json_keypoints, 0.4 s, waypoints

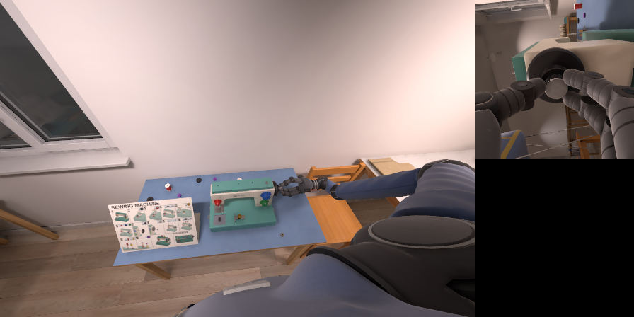R 557 -478 942, 25 97 -1, -15 3 -99, 20, tips 0 -23 176, 15 19 177, -15 22 178. Base. Head -20 45. Camera 131 -39 1745, 66 -24 -71, -34 -94 0
{"arm": {"points": [527.5, -593.8, 943.0, 560.1, -478.2, 961.9, 554.0, -476.9, 922.0], "thumb": [0.0, -22.5, 176.1], "index": [15.2, 19.1, 177.3], "middle": [-15.2, 21.5, 178.0]}, "base": [0.0, 0.0, 0.000], "head": [-0.349, 0.784]}

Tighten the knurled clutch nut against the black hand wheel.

{"arm": {"points": [528.0, -594.1, 943.1, 567.5, -480.2, 948.2, 547.2, -475.2, 935.3], "thumb": [0.0, -12.9, 173.0], "index": [15.2, 13.3, 175.1], "middle": [-15.2, 12.6, 175.9]}}
